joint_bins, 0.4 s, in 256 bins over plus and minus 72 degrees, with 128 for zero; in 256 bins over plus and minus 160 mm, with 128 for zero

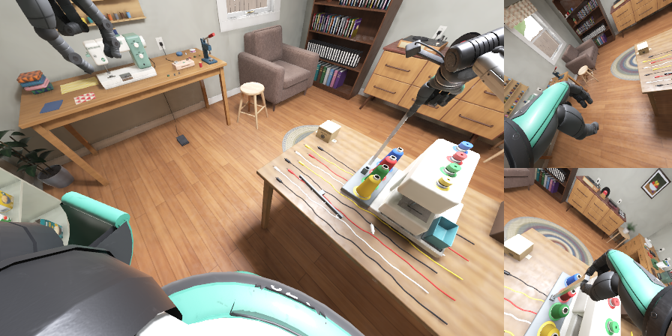R joints 79 28 -57 56 36 -76 51, 709 -281 346, 7 2 -100, 88 -48 5, 1, tips 15 36 124, 17 58 125, 7 45 62, -10 43 56, -22 41 51. L joints 113 107 -63 127 98 -88 22, 319 398 548, 13 0 -99, -99 0 -13, 40, tips 15 -19 125, 24 -74 126, 6 -74 125, -10 -40 66, -21 -40 59. Torso joints 334. Base. Head 20 48. Camera 93 27 646, 59 23 -77, 34 -94 -2

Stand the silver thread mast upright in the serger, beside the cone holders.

127 125 127 124 126 129 131 0 128 128 128 128 128 128 128 128 128 128 128 128 128 128 128 128 128 128 128 128 128 128 106 128 128 128 128 128 128 128 128 128 128 128 128 128 128 128 128 128 128 128 128 128
